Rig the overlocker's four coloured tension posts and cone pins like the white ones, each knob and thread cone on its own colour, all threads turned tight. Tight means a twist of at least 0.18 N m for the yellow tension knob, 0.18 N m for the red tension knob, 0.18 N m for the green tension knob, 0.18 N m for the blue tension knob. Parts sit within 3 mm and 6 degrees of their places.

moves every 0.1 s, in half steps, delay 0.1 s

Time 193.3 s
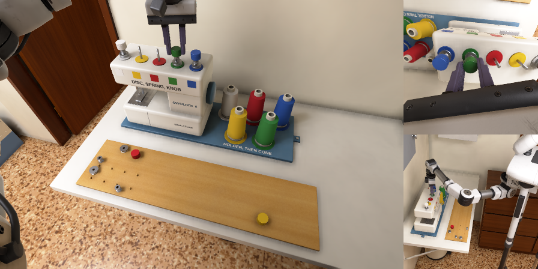C550 R479580388500600500400500506025e408539336

R500496498500534500500
R500500500500508500500
hold
hold
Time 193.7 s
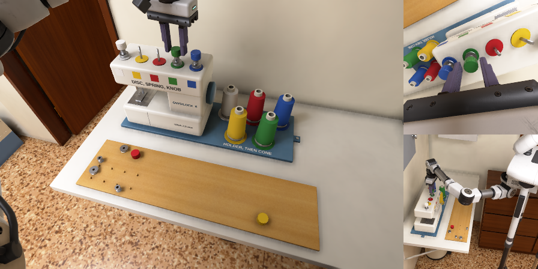C550 R480580388500600500409500541035e408538335

hold
hold
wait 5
R500500500500452500500e500490498
R500500500500404500500
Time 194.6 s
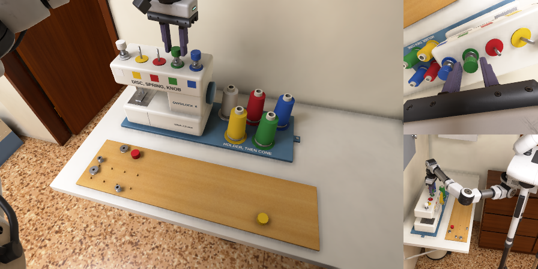C550 R480580388500600500405500532035e408537335

R500500500500378500500e500484496
R500502500500378498500
R500500500500376500500e497482494
R500500498500376500500
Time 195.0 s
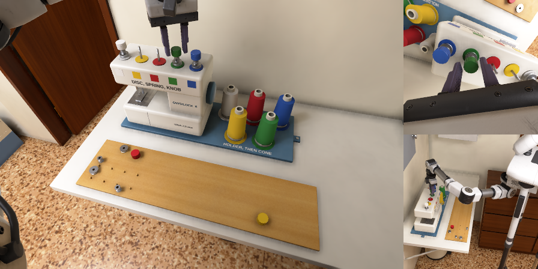C550 R480580388500600500409500459035e408535335

R500498500500376500500e500482496
R500500500500376500500
R500500500500376500500e502482496
R500502500500376500500
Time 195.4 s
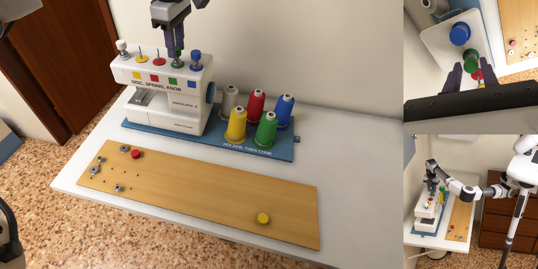C550 R479580388500600500471500404035e408532334

R500500500500376500500e499480494
R500500500500376500500
R500498500500376500500e501476494
R500500500500376500500
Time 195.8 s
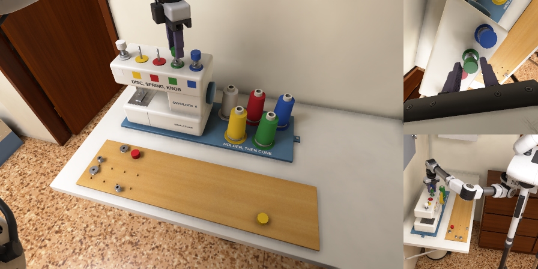C550 R480580388500600500563500422035e408528333

R500500500500376500500e503474492
R500500500500376500500
R500500500500376500500e503474492
R500500500500376500500e500496500
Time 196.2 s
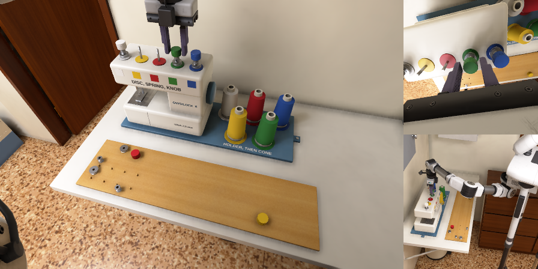C550 R479580388500600500599500486035e408524332

R500500500500376500500
R500500500500376500500
R500500500500378500500e500500500
R500500500500378500500
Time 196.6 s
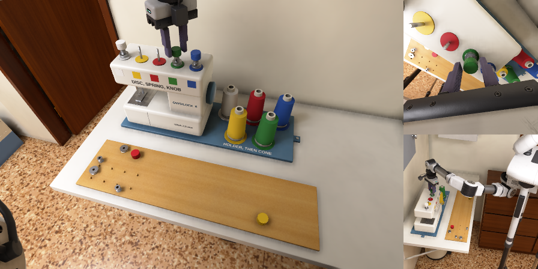C550 R479580388500600500575500566035e409523332

R500500500500376500500
R500500500502382500493
R500500500502422500500
R500500500500466500500
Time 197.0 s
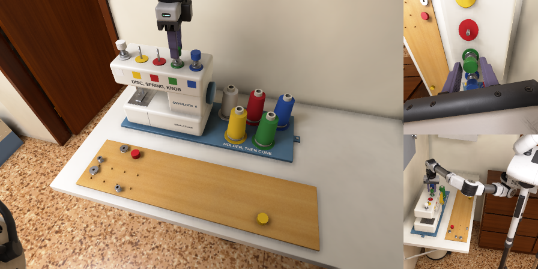C550 R480580388500600500503500600035e409522331

hold
R500500500500500500493
R500500500500500500500
R500500500500500500493
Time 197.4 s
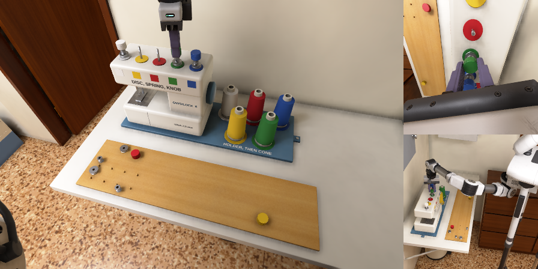C550 R480580388500600500497500600025e409521331

hold
R500500500500500500493
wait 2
R500500500500548500500
R500500500500596500500e496518504
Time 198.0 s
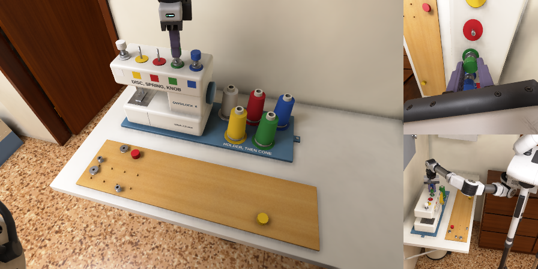C550 R480580388500600500506500600024e409522331

R500500500500622500500
R500500500500622500500e496520504
R500500500500624500500
R500500500500624500500e499520506
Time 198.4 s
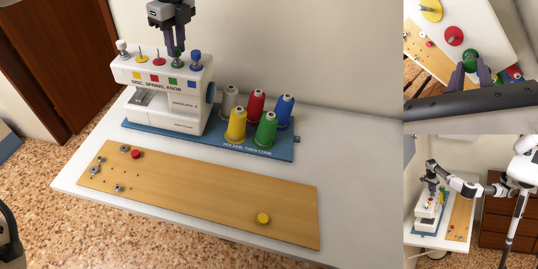C550 R480580388500600500572500569024e408526332

R500500502500624500500
R500500502500624500500e501516506
R500500502500624500500
R500500502500624500500e500514504
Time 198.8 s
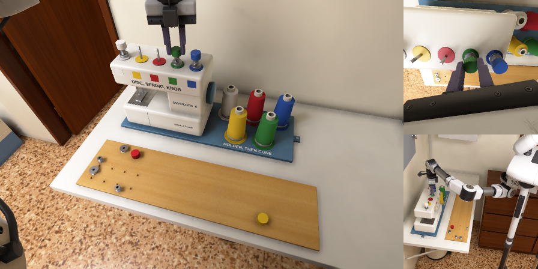C550 R479580387500600500598500480024e407531334

R500500502500624500500
R500500502500624500500e500514504
R500500502500624500500
R500500502500624500500e500510502
